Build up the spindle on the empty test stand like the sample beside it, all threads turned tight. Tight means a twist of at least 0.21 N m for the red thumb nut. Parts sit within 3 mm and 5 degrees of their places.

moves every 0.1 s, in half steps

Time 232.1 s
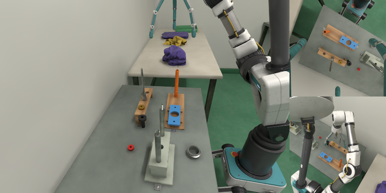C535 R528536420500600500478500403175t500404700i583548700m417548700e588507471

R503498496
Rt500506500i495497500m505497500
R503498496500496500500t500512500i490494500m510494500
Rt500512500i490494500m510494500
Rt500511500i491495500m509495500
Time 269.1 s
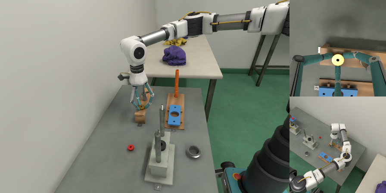C535 R487620401500600500560500580029t500479699i518511699m482511699e560537452

R501470497t500507498i490493497m508495498
R501452497
R504436498
R503422496m510495497e499460503
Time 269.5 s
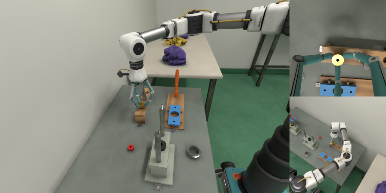C535 R487614401500600500560500580029t500479699i518511699m482510699e560534453

R503408496t500508498i489492496m511494496
R503390489500506500500t500509498i488491496m513493496
R507376478500518500500t500510497i487491495
R514368461500530500500
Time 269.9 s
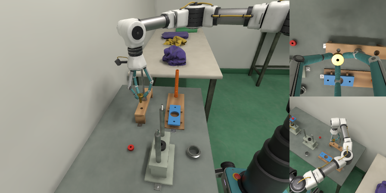C535 R487599400500600500562500578029t500479699i518510699m482510699e560526453

R518368443500540500500m512493496
R524376424500544500500
R529388408500548500500
R532402397502548499500
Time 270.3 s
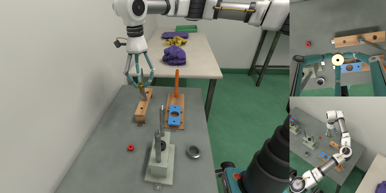C535 R490579390500600500578501562028t500480699i518510699m482510699e557517448

R535414385502548499500
R537424377500548500500
R539436371500548500500
R542446368500548500500
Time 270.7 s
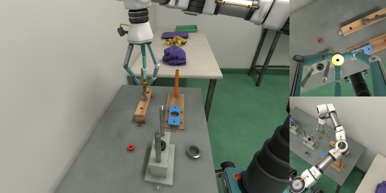C535 R496566371500600500592500539028t500480699i518510699m482510699e553510437

R542454365500548500500
R543466362499550498500
R542480361499550498500
R539508371500548500500
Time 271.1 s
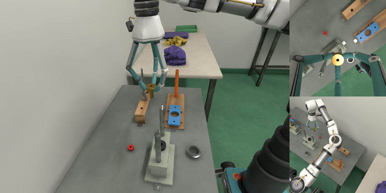C535 R502561350500600500599500513028t500480699i518510699m482510699e549505423

R533546390498548501500
R525586422498544501500e483532459
R515616456498540501500e486548482
R508630480500530500500e489562501
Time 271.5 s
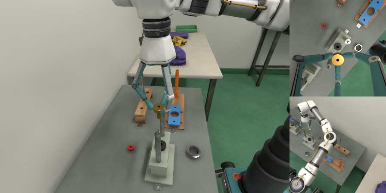C535 R506571335500600500599500488028t500480699i518510699m482510699e546509414

R505634493500520500500
R504622498
R502594499
R504562498
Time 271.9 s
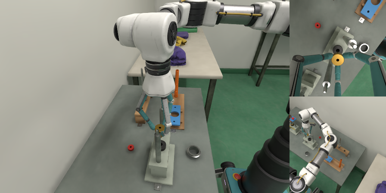C535 R506591335500600500598500479028t500480699i518510699m482510699e545519415

R505534497
hold
hold
hold
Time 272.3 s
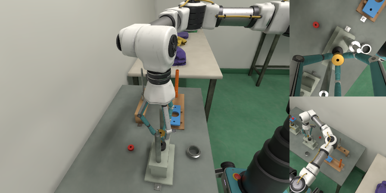C535 R507596335500600500598500479028t500480699i518510699m482510699e545521415

Ri488490495
R501498497
R501504497
R501512497
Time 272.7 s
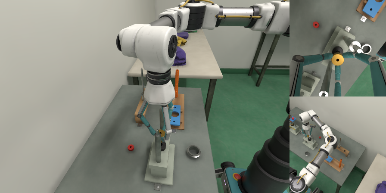C535 R507596335500600500598500479028t500479699i518510699m482510699e545521415

R501518497
R501518497
R501518497
R502516499
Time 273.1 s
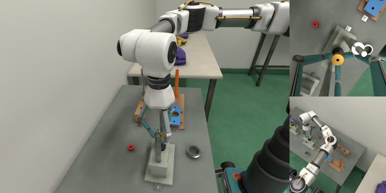C535 R507600334500600500598500479028t500479699i518510699m482510699e545523415

R502512499
Ri487492496m512492496
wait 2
Rt500505499i494496498m506496498
Rt500499500i500499500m501500500
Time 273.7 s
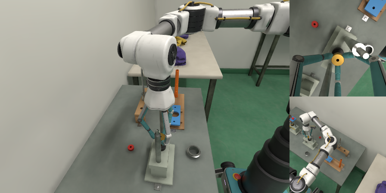C535 R507601335500600500598500479029t500479699i518510699m482510699e545524415

Ri501500500m499501500
Rt500498500i501501500m499501500
Rt500498500i502501500m498501500
Rt500497500i502501500m498501500
Rt500499500i502501500m498501500
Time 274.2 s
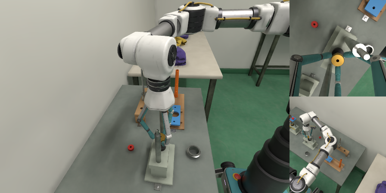C535 R507601335500600500598500479036t500475699i521512699m479512699e545524415

Rt500499500i502501500m498501500
R503492496t500499500i501501500m498501500
R503484496i501501500
R503474496
R501470497
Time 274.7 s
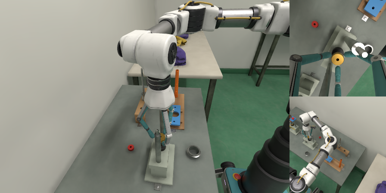C535 R507599334500600500598500479039t500474699i523513699m477513700e545523415

R502474499t500499501
hold
hold
hold
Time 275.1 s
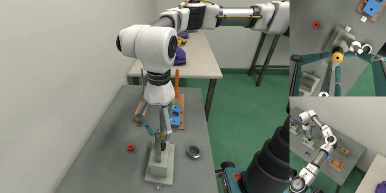C535 R507596335500600500598500479040t500473700i523513699m477514700e545522415

hold
Rt500507500i495498500m505497500
Rt500512500i490495500m510494500
Rt500512500i490495500m510494500
Rt500506500i496498500m504497500
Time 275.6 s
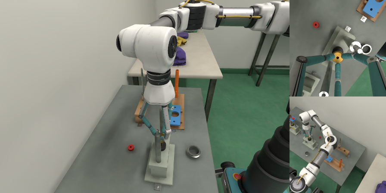C535 R507596335500600500598500479018t500485700i514508699m487508700e545522415

Rm501499500
Rt500508497i492495497m509495497
R501504497t500501500i498499500m502499500
R501514497t500504499i496497499m504498499
R502524499t500496501i502501501m497502501
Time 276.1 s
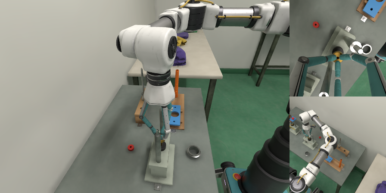C535 R507597335500600500598500479009t500489699i510506698m491505699e545522415

R502530499i501500501m498501501
R502536499
R502542499i502502502
R500548500t500496502m497502502
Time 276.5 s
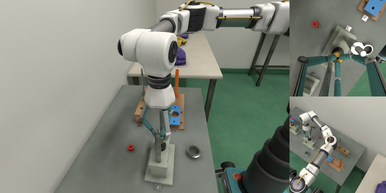C535 R507600334500600500598500479008t500489698i510505698m491505698e545524415

R500554500t500497501m499501501
R500556500t500503500i495498499m505498499
R500556500t500508497i489494496m512494496
R502550499t500511496i485492494m515492494
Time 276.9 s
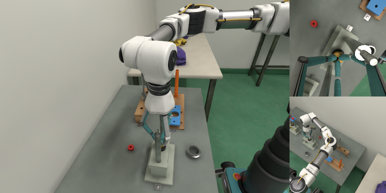C535 R506605334500600500598500479001t500491697i505503697m494503697e544526414

R504540500t500508497i490495496m511494496
Rt500505499i492497498m508496498
Rt500508498i489495496m512494496
Rt500511497i485492494m515492494
Rt500512497i484492494m516492494
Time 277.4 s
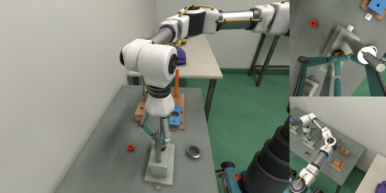C535 R506606334499600499598501479000t500494695i504501695m496501695e544527414

R503526501t500511497i485492494
R504510500t500498501i498500499m503499499
R504486500t500472504i523514504m477514504
R504448500t500455504i540524504m460524504
R503404501t500453503i541525503m457526503
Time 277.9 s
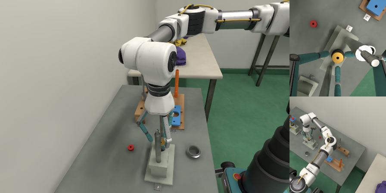C535 R506603335500600500598500479064t500458700i532518700m468518700e544526414

R502370499t500476500i526515500m473516500
R504358498t500494500i508505500m492505500
R504356500t500502500
R505358504i498499500m502499500
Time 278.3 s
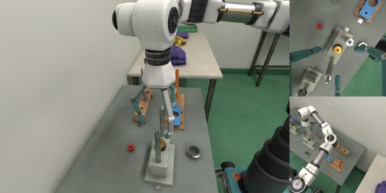C535 R506581335500600500598500479096t500446699i547527700m453527700e545515415

R514374527
R525400552
R537442584
R547482608
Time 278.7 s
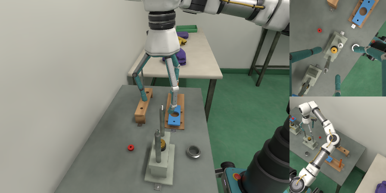C535 R510566344500600500598500479094t500447699i546527699m454527699e548507421

R551516620
R553538623
R552550622
R552558617
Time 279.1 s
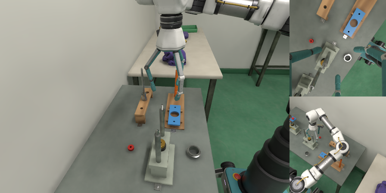C535 R518572364500600500598500479094t500447699i546527699m454527699e555510441

R551564615e562536614
R549572612
R548578606
R546588600
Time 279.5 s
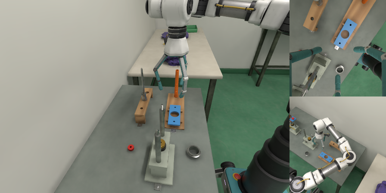C535 R526584382500600500598500479094t500447699i546527699m454527699e565516459

R541596591
R537606584
R533616573
R529622559
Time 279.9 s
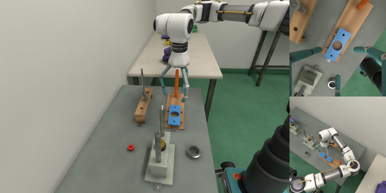C535 R531601396500600500598500479094t500447699i546527699m454527699e575525471

R522626543
R517626527e526552520
R509606513
R505580506
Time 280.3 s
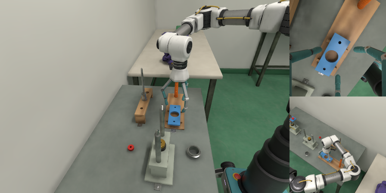C535 R534620401500600500598500479094t500447699i546527699m454527699e580533475

R503548501
hold
hold
hold
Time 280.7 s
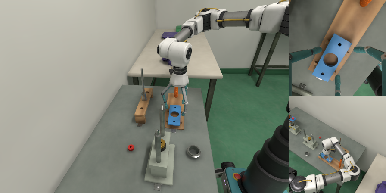C535 R534625401500600500598500479094t500447699i546527699m454527699e580536475

hold
R501510497
R498524496
R499534498
R501534497
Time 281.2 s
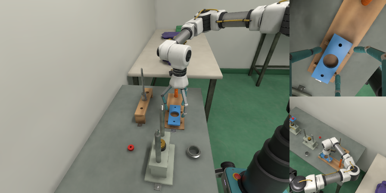C535 R533628401500600500598500479094t500447699i546527699m454527699e580538474

R501524497
hold
hold
hold
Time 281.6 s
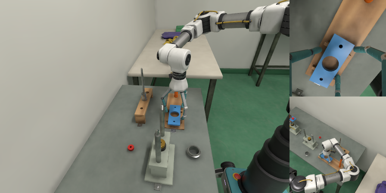C535 R533631401500600500598500479094t500447699i546527699m454527699e579539474

hold
Rt500503500i497499500m502498500
Rt500505500i495497500m504497500
Rt500505500m504497500
Rt500505500i496497500m505498500
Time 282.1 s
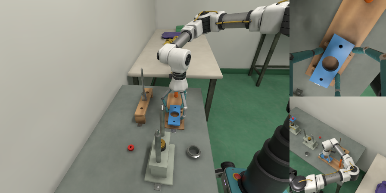C535 R533631401500600500598500479085t500452699i542524699m457524699e579539474

Rt500505500i496497500m505498500
Rt500505500i496498500m505498500
Rt500501500i496498500m504497500
Ri501500500m504497500
Rm504497500
Rm504497500
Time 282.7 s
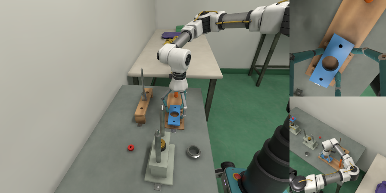C535 R533631401500600500598500479078t500454699i540523699m464522700e579539474

Rm504497500
Rt500501500m500499500
Rt500505500i494497500m504496499
Rt500510499i489493499m509493498
R502496499t500513498i485491498m514490497
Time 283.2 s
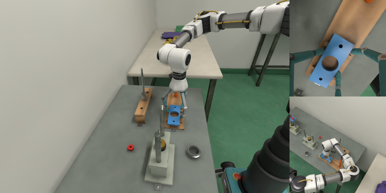C535 R533631401500600500598500479073t500455700i536522699m466521699e579539474

R502480499i490492498
R502460499t500515498i493491498m509489498
R501428497t500514499i496490499m505489499
R501402497t500514498i497490499
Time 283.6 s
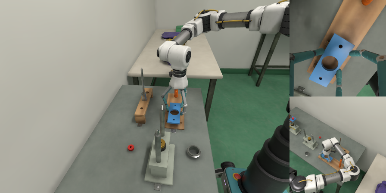C535 R534626401500600500598500479066t500455699i531521699m472520699e580537474

R500376496i497489499m504488498e507444510
R501362493e506438508
R499356485i498490499m503488498e497436499
R494356476i498490499m502488499e487438489
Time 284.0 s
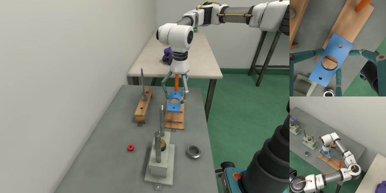C535 R533606400500600500598500479066t500454699i532520699m472519699e580528475

R488362459e475440477
R481368442i499490499m501488499
R476378424
R472388411
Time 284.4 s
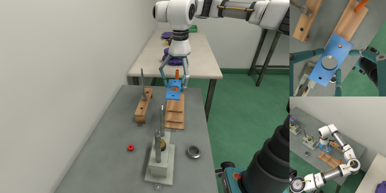C535 R530585393500600500598500479066t500453699i532519699m471518699e574518469

R466400400
R463410391
R459422382
R459432377
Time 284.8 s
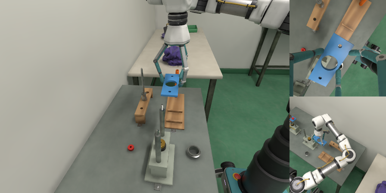C535 R524571377501600500598499479066t500453699i532519699m471518699e563510454

R456440372
R455448370
R454460368
R457478369
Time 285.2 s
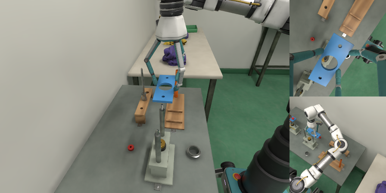C535 R516562356501600500598499479066t500453699i532519699m471518699e553505435

R463512386
R471542409
R481558442
R491558471e491524482
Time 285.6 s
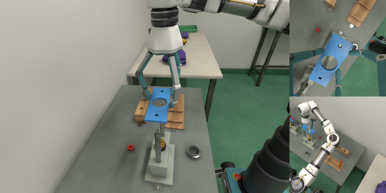C535 R511566340501600501598499479066t500453699i532519699m471518699e548506420

R498538488
hold
hold
R502500499
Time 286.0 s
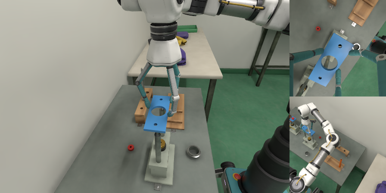C535 R510572339500600500598500479066t500453699i532519699m471518699e548508419

hold
hold
hold
R506502495500498500500
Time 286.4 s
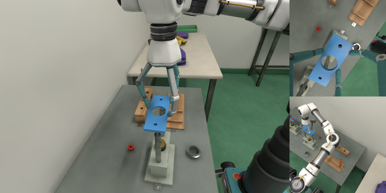C535 R510572339500600500598500479066t500453699i532519699m471518699e548508419

R508508494500496500500
R508514494
R507518496
R505526497
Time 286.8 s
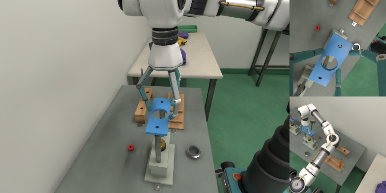C535 R511574339501600500598499481066t500453699i532519699m471518699e547509419

R504534498
R501534497
R501528497
hold
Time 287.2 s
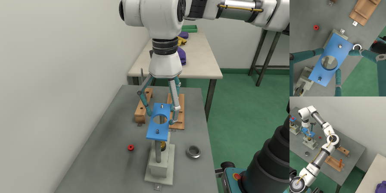C535 R511580339501600500598499481066t500453699i532519699m471518699e547512420

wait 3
Rt500508499i500495499m501495499
Rt500501500i500501500m500500501
Rt500499500i501501500m499500500
Rt500499500i502501500m498501500
Rt500498500i503500500m497500500
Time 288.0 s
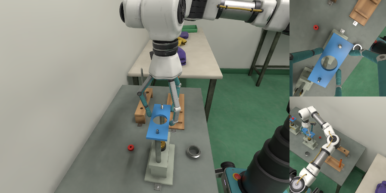C535 R511580339500600500598500481070t500451699i533521699m470520699e547513420

Rt500498500i503501500m497501500
Rt500491500i511505500m488505500
Rt500491500i512506501m485507500
Rt500495500
